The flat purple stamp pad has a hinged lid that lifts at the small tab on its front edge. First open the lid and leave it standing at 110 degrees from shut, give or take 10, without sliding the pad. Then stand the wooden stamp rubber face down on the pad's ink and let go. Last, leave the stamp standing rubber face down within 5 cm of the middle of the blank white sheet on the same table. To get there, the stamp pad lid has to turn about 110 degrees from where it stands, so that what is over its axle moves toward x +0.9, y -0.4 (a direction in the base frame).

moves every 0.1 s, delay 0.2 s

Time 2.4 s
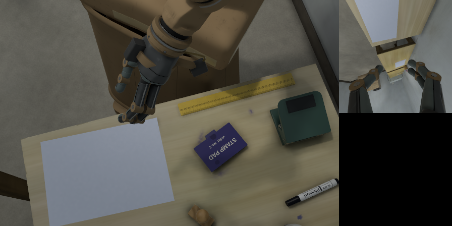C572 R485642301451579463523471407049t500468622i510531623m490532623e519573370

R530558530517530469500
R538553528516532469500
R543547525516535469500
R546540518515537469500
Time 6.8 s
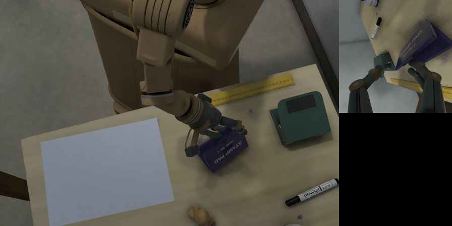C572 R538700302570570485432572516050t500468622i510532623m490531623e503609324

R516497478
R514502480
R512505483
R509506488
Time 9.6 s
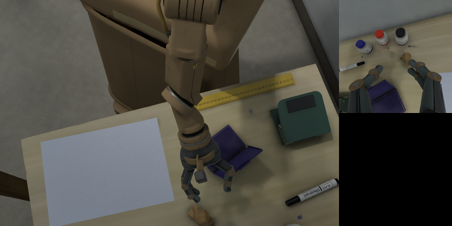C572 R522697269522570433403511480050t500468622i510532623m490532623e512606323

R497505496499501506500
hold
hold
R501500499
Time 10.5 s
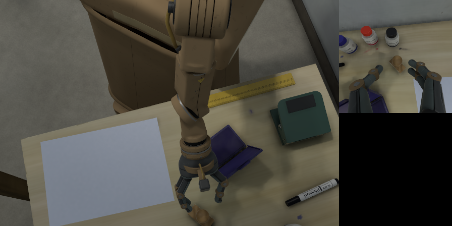C572 R520701265514571431402500480050t500468622i510532623m490532623e514611321

R502516488
R502512491
R502506495
R501502499
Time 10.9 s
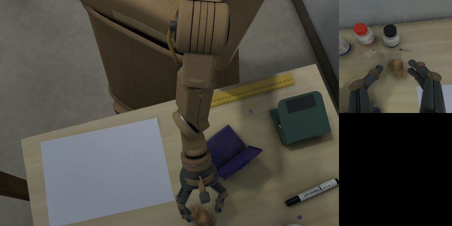C572 R520708260514571431402500480050t500468622i510532623m490532623e514619319

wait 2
Rt500503500i500497500m500497500
Rt500505500i500495500m500495500
Rt500505500i500495500m500495500
Rt500505500i500495500m500495500
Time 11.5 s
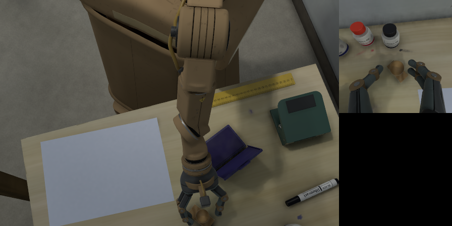C572 R521709259514571431402500481046t500470622i510530623m490530623e515620319

Rt500505500i500495500m500495500
Rt500505500i500494500m500494500
Rt500505500i500494500m500494500
Rt500505500i500494500m500494500
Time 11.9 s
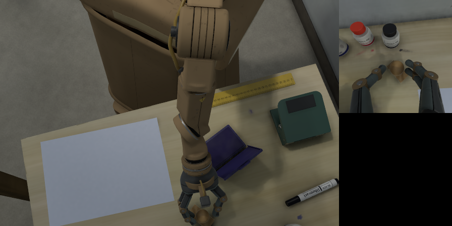C572 R521709259514571431402500480034t500475622i510524623m490524623e515620319

Rt500505500i500494500m500494500
Rt500505500i500494500m500494500
Rt500502500i500494500m500499500
Ri500498499m500498499
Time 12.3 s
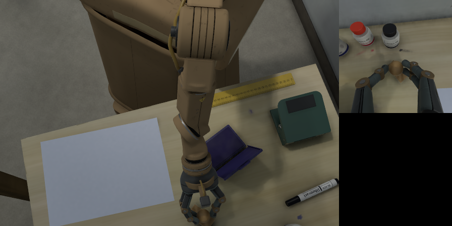C572 R520709259514571431402500481024t500480622i510518624m490519624e515620319

Rt500505498i500497498m500495498
Rt500508498i500495498m500493498
Rm500494498
Rt500507498
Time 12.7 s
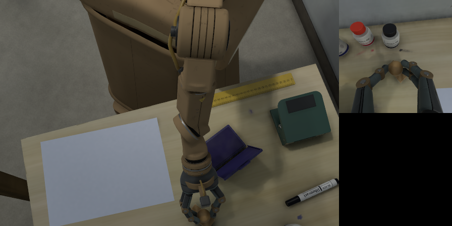C572 R521709259514571431402500480022t500481622i510517623m490518623e515620319

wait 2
R500494500500499500500
R500487500500497500500
R500475499500495500500
R500464499500493500500
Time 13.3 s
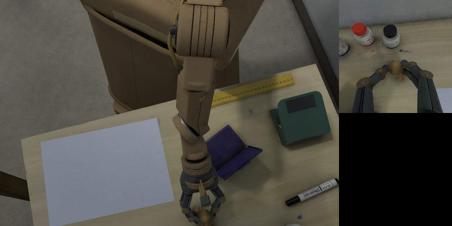C572 R521706260515571431402500478022t500481622i510517623m490518623e514617319

R500456501500491500500
R501453503500489500500t500508497i500494498m500493498
R503459511500486500500t500509497m500492498
R505470521500483500500i500493498
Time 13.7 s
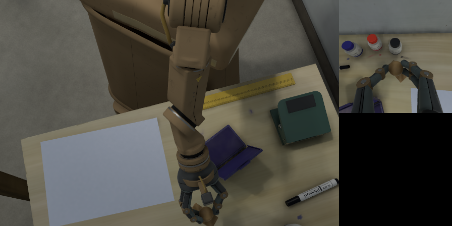C572 R521688260524571434406500466022t500481622i510517623m490518623e512603325

R508482530500482500500t500509497
R510492534500482500500
R511498536500482499500
R512501537501482499500
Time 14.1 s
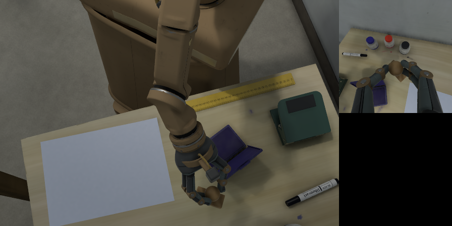C572 R523679270537571440416499446021t500481622i510516623m490518623e509595331

R512501537501482500500
R512502537501481500500
R512505536501481499500
R511509532501482499500
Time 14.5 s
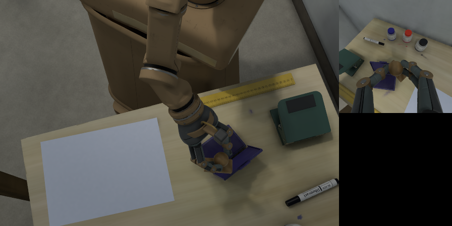C572 R528679289553571454435499424021t500481622i510516623m490518623e505590336

R509522524501483500500
R507536515500484500500
R504541506500487500500
R502539500501491500500
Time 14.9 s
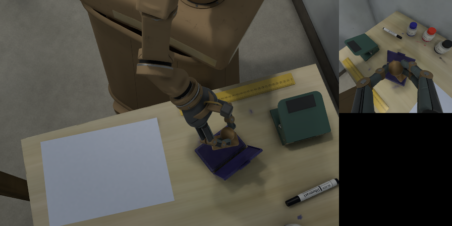C572 R532688300564570469456500410021t500481622i510516623m490518623e502597331

R502529499501494501500
R501518499500497501500
R501508499
hold
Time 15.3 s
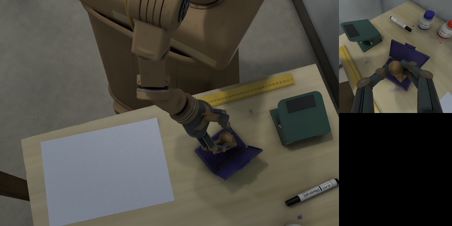C572 R533701300567570476466500406021t500481622i510516623m490518623e499609325

hold
hold
R500504499
R500509499
R501511500
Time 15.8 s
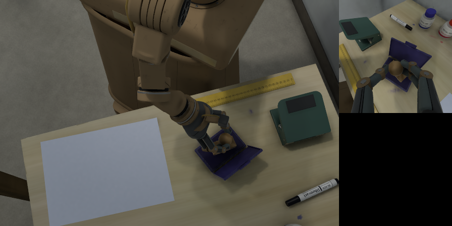C572 R533702300566571476466500406021t500481622i510516623m490518623e499610325

R501510500
hold
hold
hold
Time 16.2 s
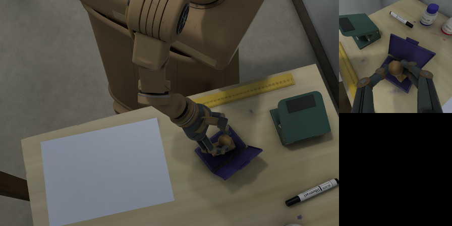C572 R533706300567571476466500406021t500481622i510516623m490518623e499614324

Rt500505498i500497499m500496499
Rt500499500i500499500m500499500
Ri500501500m500501500
Rt500499500i500502500m500502500
Rt500498500i500503500m500503500
Rt500497500i500503500m500503500
Rt500492500i500509500m500508500
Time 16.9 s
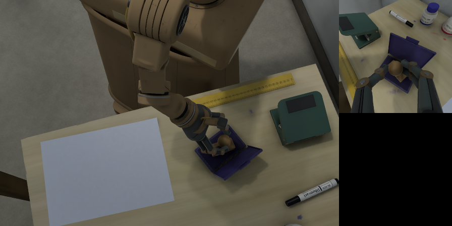C572 R532706300566571475465500406025t500479622i510518623m490519624e499614324

Rt500489500i500512500m500511500
hold
hold
hold
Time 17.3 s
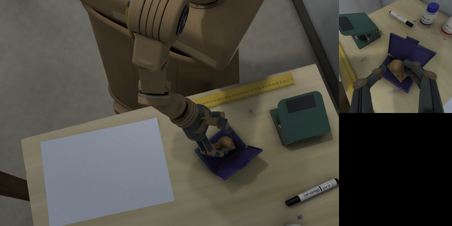C572 R532706300566571475465500406042t500471622i510527623m490528624e499614324

hold
R499499500i500501500
R496495501
R495491503500503500500
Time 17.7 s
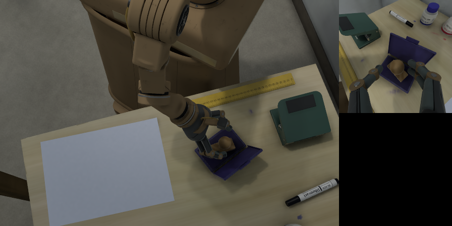C572 R532706300566571475466500406049t500467622i510531623m490531624e499614324

R495489505500509500500
R497490506500514500500
R499492505500517500500
R500494505500517500500
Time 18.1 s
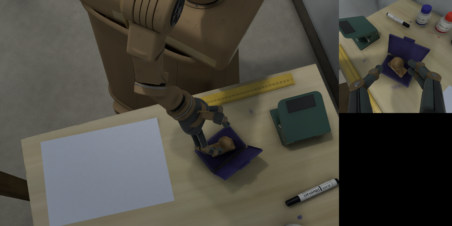C572 R530702302563571467454500411050t500467622i510531623m490531624e497609327

R500496505501517500500
R500496504501515500500
R500497503500512500500
R500498502500508500500
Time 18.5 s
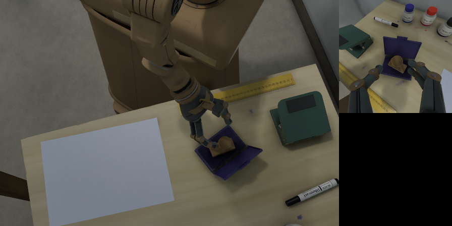C572 R529699304553571453434500425050t500467622i510531623m490531624e498606328

hold
hold
hold
R503504496
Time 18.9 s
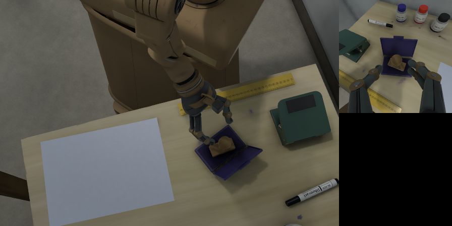C572 R529699305549571450428500430050t500467622i510531623m490531624e499605327

R506508493
R509512491
R509514490
R508513492
R506510494
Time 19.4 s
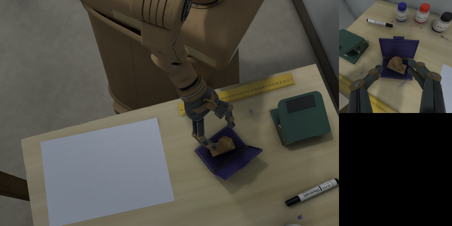C572 R532703302549571450429500430050t500467622i510531623m490531624e502610324

R503506497
hold
hold
hold
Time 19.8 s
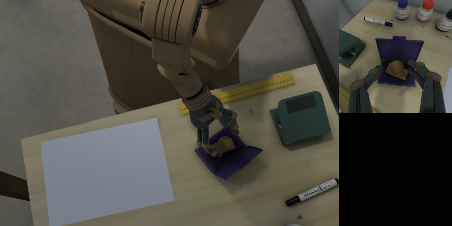C572 R533706300549571450429500430050t500467622i510531623m490531624e504613322

Rt500503500i500497500m500497500
Rt500505500i500495500m500495500
Rt500505500i500495500
Rt500505500i500495500m500495500
Rt500505500i500495500m500494500
Rt500505500i500495500m500494500
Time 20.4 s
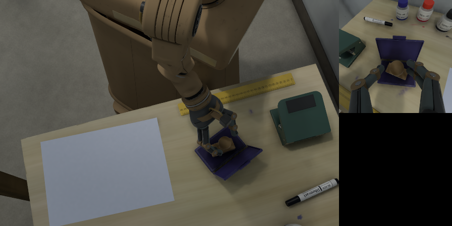C572 R533706300549571450429500430043t500471622i510528623m490528624e504613322

Rt500506500i500495500m500494500
Rt500506500i500495500m500494500
Rt500506500i500495500m500494500
Rt500506500i500495500m500494500
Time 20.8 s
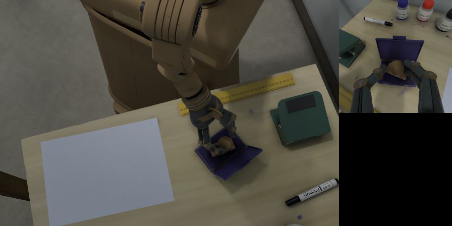C572 R533706300549571450429500430029t500478622i510522623m490521624e504613322

Rt500501500i500495500m500499500
Rt500502499i500499500m500497499
Rt500506498i500497499m500494498
Rt500510497i500495498m500492497
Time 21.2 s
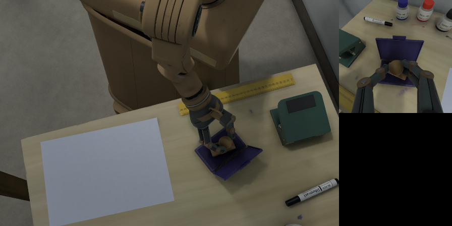C572 R533706300549571450429500430024t500480623i510518624m490519624e504613323

Rt500511496i500493497m500491497
hold
Rt500511496
Rm500491497
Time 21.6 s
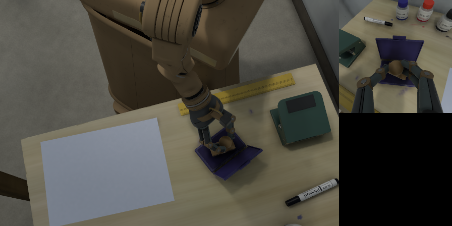C572 R533706300549571450429500430021t500482622i510517623m490518624e504613322

hold
R500499499
R499494499500501500500
R496488499500503500500
R486480497500506500500
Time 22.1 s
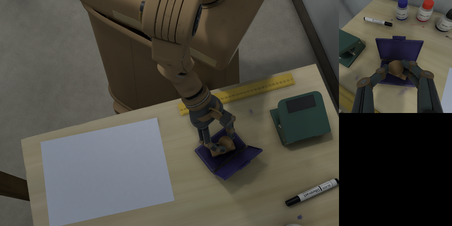C572 R533705300549571449428500430021t500482622i510517623m490518623e504612323

R476476495500510500500
R466484493500514500500
R459494492500517500500
R456498491500518500500
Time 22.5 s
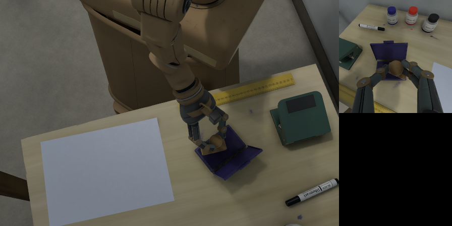C572 R523697298542571443419500441021t500482622i510517623m490518623e499603329

R455499491500519501500
R455499491500519501500
R455499490500519501500
R455500490500519501500
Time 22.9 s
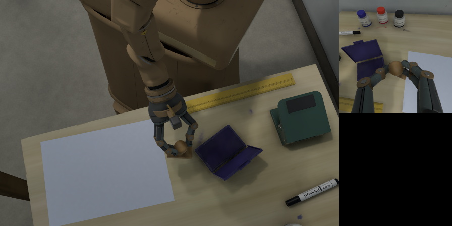C572 R503696294525571434406501465021t500482622i510517623m490518623e491603334

R455500491500519501500
R455499490500519501500
R456500490500519500500
R458507491500518500500
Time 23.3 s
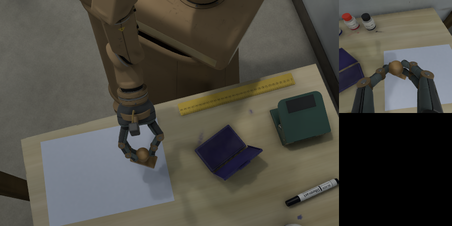C572 R483696290506571430400500492021t500482622i510517623m490518623e486603337

R461514491500517501500
R473519493500513501500
R486522497500508501500
R494519498
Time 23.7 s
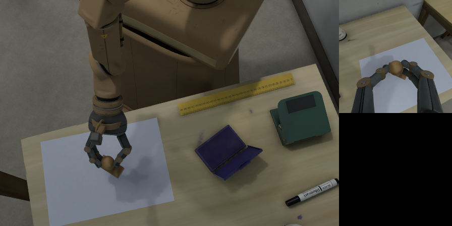C572 R466701286490571430401501515021t500482622i510517623m490518623e482609336

R499514499
R501511500
R501509500
hold
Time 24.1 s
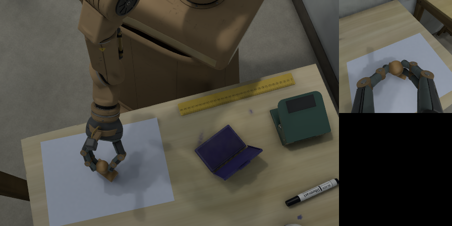C572 R465708286487571430402500518021t500482622i510517623m490518623e481616335

hold
hold
Rt500505499i500497500m500495499
Rt500501500i500499500m500499500
Rt500499500i500501500m500501500
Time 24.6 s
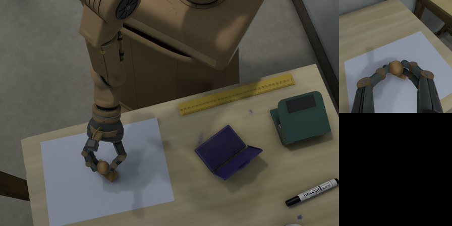C572 R465709286487571430402500518021t500482622i510517623m490518623e481617335

Rt500499500i500502500m500502500
Rt500498500i500502500m500502500
Rt500497500i500503500m500503500
Rt500492500i500508500m500508500
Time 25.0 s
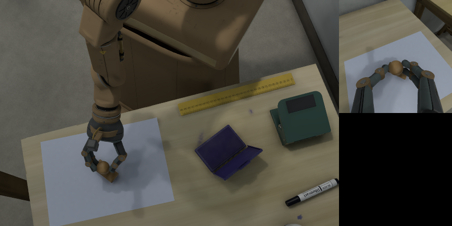C572 R465709286487571430402500518025t500480623i510519623m490520624e481617334

Rt500489499i500512500m500511499
Ri500510500
hold
hold
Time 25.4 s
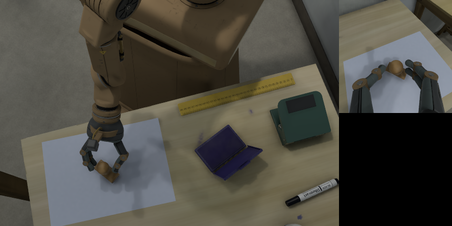C572 R465709286487571430402500518045t500470622i510529623m490529623e481617334

Rt500499500
R501498501
R502493505
R503486510
R503478514
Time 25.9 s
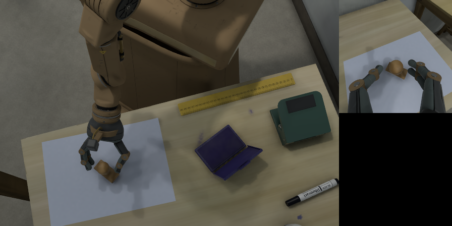C572 R465708286487571430402500518049t500468622i510531623m490531623e481615335

R504468516
R504459517
R504455516
R504457515
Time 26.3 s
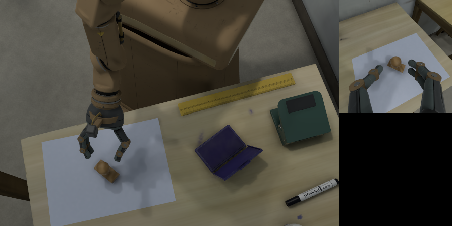C572 R466697293487571430402500519049t500468622i510531623m490531623e482602341

R504465511
R503477507
R501487503
hold
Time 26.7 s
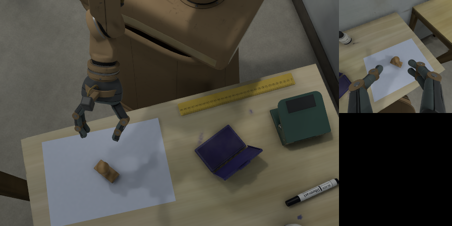C572 R467680299487571430402500519049t500468622i510531623m490531623e489589350

hold
R501500500
hold
R501500499
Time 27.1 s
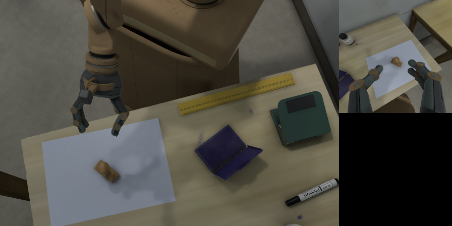C572 R467678300487571430402500518049t500468622i510531623m490531623e489587351

hold
hold
hold
hold
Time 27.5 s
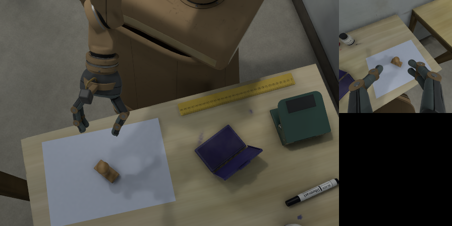C572 R467678300487571430402500518049t500468622i510531623m490531623e489588351

hold
hold
hold
hold
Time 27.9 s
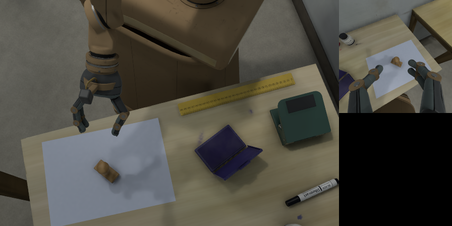C572 R467678300487571430402500518049t500468622i510531623m490531623e489588351

done
